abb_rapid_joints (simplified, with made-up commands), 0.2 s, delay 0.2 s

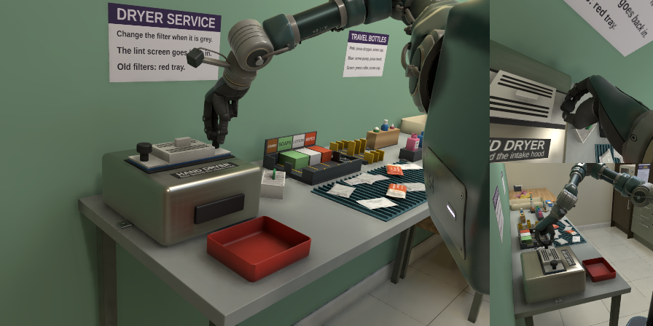R joints -1 114 -14 118 -115 62 -88, 439 -467 156, -2 0 -100, 62 -79 -1, 20, tips 15 27 124, 24 63 126, 6 61 125, -10 43 56, -22 42 51. Torso joints 706. Base. Camera 221 382 372, 17 -94 -30, -98 -20 8
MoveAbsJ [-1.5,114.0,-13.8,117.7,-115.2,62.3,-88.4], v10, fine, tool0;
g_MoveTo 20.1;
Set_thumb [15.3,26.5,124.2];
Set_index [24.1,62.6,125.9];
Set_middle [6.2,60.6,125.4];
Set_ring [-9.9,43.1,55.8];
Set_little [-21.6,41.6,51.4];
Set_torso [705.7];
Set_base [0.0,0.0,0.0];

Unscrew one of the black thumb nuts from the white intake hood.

MoveAbsJ [13.8,116.0,-32.2,113.8,-97.4,34.6,-139.3], v400, fine, tool0;
g_MoveTo 5.0;
Set_thumb [16.1,44.2,119.1];
Set_index [21.3,49.4,121.1];
Set_middle [5.8,52.5,121.2];
Set_ring [-10.1,43.4,55.6];
Set_little [-21.2,41.5,51.4];
Set_base [-0.1,0.1,0.0];
